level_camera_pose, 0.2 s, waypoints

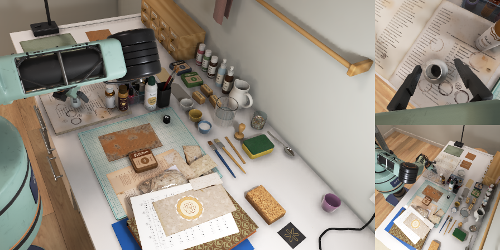R -297 839 940, 16 84 52, 96 0 -28, 70. Camera 883, 8 70 71, 99 -12 0
R426710485516584552596500472070

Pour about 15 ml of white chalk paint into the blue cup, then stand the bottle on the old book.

R426710485515584551596499472070
